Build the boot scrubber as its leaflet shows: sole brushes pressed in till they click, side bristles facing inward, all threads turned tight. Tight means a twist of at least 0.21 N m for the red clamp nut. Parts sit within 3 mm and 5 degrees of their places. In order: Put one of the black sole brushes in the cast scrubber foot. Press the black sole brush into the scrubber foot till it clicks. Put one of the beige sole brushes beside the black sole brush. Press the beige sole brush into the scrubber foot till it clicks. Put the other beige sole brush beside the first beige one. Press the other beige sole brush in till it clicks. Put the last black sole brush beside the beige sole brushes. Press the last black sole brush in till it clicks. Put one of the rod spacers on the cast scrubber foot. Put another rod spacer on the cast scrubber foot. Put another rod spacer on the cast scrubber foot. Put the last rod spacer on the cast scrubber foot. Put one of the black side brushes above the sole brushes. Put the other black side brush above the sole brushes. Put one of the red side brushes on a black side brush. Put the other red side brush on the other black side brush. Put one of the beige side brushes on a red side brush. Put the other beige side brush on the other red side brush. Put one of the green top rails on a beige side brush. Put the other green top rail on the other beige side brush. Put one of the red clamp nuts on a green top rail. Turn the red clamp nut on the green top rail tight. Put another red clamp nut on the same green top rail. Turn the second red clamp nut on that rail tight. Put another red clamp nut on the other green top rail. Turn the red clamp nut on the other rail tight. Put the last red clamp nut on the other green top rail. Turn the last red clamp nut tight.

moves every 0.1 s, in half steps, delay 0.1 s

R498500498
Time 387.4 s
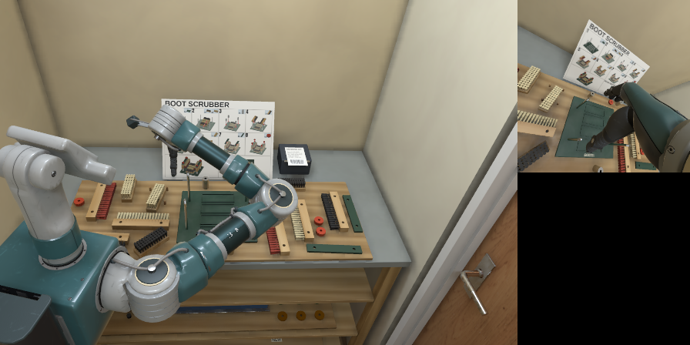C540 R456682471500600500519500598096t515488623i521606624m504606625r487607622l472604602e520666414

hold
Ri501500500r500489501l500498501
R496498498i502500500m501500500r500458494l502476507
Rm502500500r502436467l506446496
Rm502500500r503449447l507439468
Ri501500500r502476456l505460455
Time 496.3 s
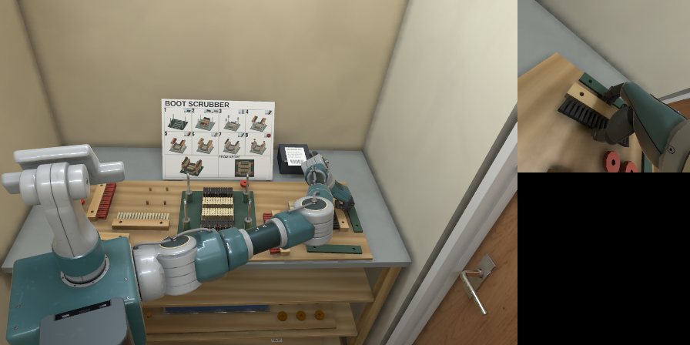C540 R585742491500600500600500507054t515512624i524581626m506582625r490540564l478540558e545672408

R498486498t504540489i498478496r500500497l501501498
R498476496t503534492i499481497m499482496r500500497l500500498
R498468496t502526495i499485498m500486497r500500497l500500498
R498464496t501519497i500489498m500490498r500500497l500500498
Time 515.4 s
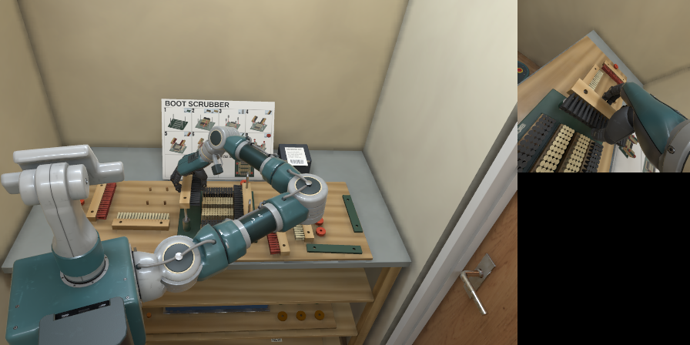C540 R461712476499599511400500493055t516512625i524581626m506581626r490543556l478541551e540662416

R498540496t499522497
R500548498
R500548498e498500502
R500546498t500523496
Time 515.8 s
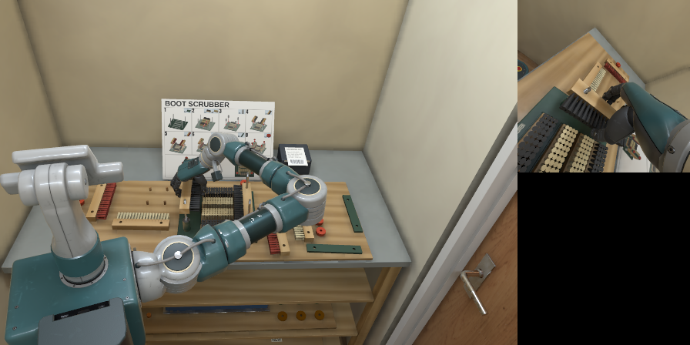C540 R461719476499599512400500493055t516511625i523581626m506581625r490543556l478541551e540663416

R500546498
R500544498
R498532498
R498516498
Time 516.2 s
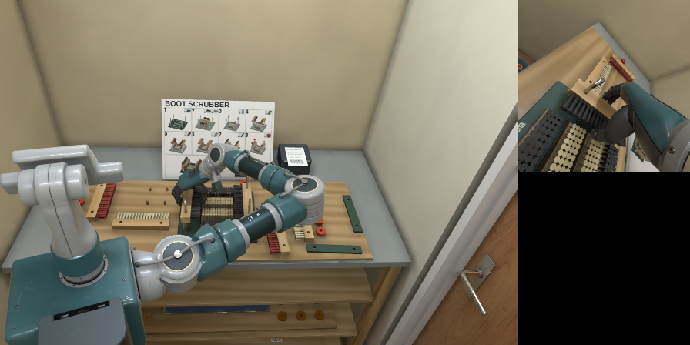C540 R461728476499599512400500493054t515511624i523581626m506581625r490543556l478541551e539664417

hold
hold
Rt500517498i500492499m500492498
Rt500506500i500497500m500497500
Rt500499500i500501500m500501500
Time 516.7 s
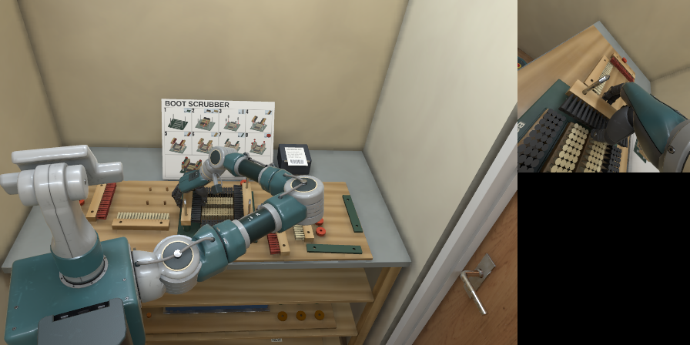C540 R461730476499599512400500493055t515511624i524580625m506581625r490543556l478541551e539664417

Rt500499500i500502500
Rt500499500i500502500m500502500
Rt500498500i500502500m500502500
Rt500497500i500503500m500504500
Ri500503500
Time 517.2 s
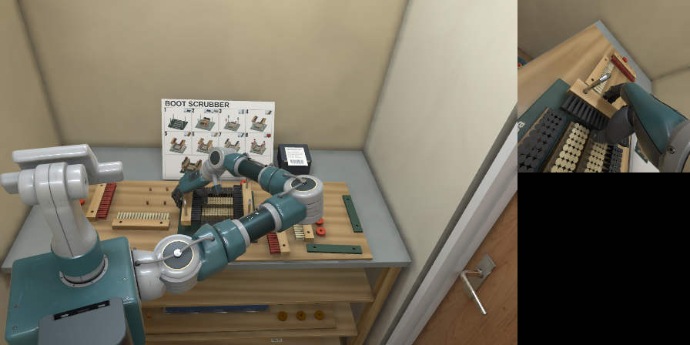C540 R461731476499599512400500493060t515508624i524583626m506583625r490543556l478541551e539664417

R498494498t500499500r500500503l501498503
R498472498r500498506l501498505
R492448497t500499500i500503500m500502500r500499504l500499504
R456444503498500500500r500498506l500500502
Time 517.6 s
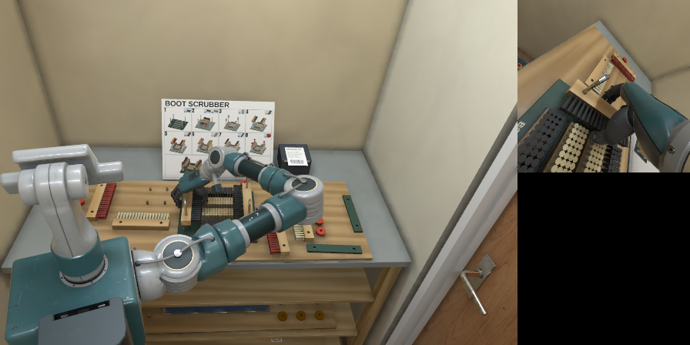C540 R461729476499599512400500493065t515506624i524586626m506586625r490542559l479540554e539664417

R415458508l500500502
R387478514496500500500e433464573
R381490515496500500500r500500502
R381494513496500500500l501500502
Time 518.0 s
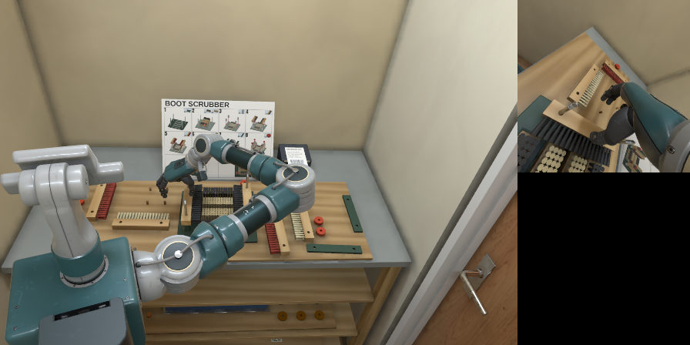C540 R447720478499600510400500493068t515505624i524588626m506588625r490540565l478539557e531659426

R381496511496500500500
R383500512496500502500e405482561
R383502514496500502500l500500501
R383506514496500502500l500500501
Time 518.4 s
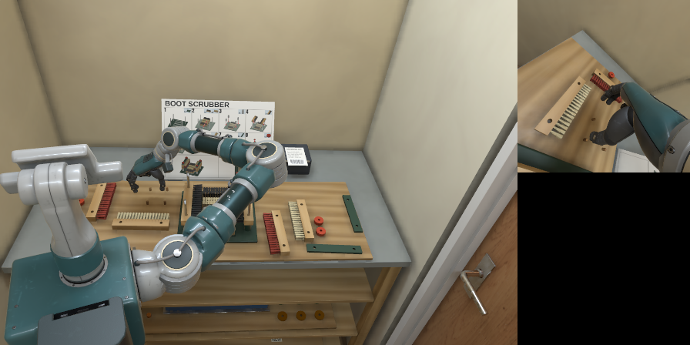C540 R423720481500600506400500493068t515505624i524588626m506588625r490540566l479539558e513654440

R381508513496502500500
R383514514496502500500e391510538
R387518512498500502500e392512530
R403524509498500502500
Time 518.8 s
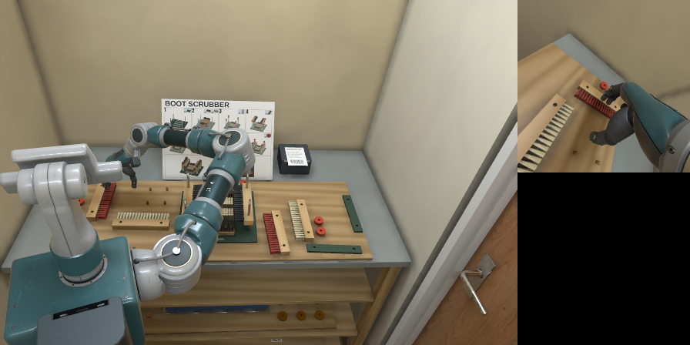C540 R399722485500600502400500494068t515505624i524588626m506588625r490540566l478539559e492654449

R423528506
R452528505
R472528502500500500500
R490518499
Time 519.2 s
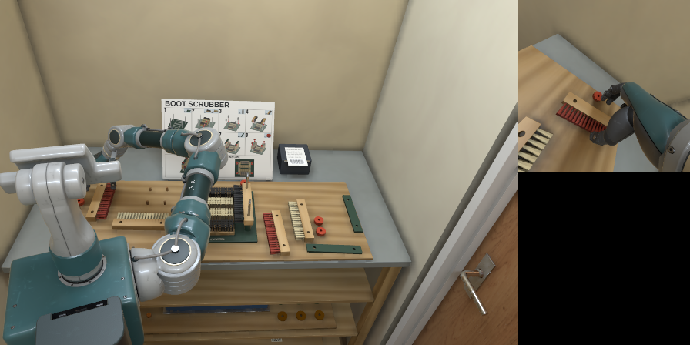C540 R383727487500600500400500493068t515505624i524588626m506588625r490540566l478539559e476658452

R496506498
hold
hold
R500512498
